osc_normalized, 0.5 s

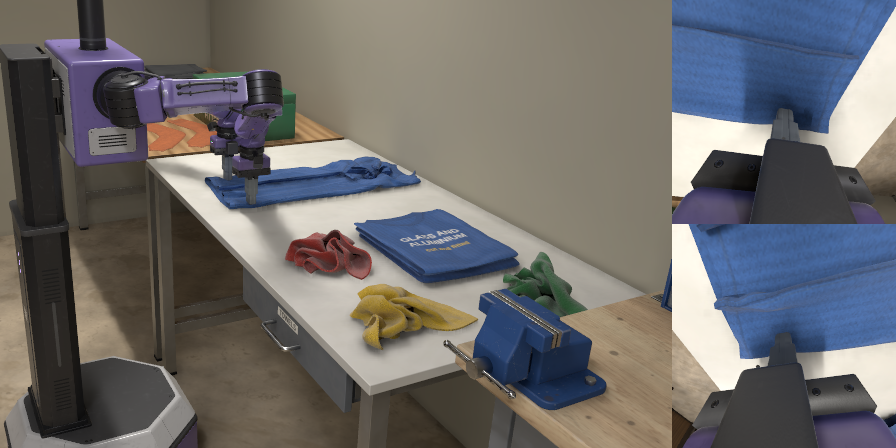R 436 -66 820, -1 -1 -100, 100 0 -1, 0. L 449 149 821, 0 0 -100, -100 1 0, 0. Base. Camera -334 -1903 1546, 46 81 -37, 88 -48 5

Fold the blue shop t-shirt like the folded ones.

[-0.004, -0.004, -0.019, 0.000, 0.000, 0.000, 1.00, -0.007, -0.002, -0.007, 0.000, 0.000, 0.000, 1.00, 0.000, 0.000, 0.000]
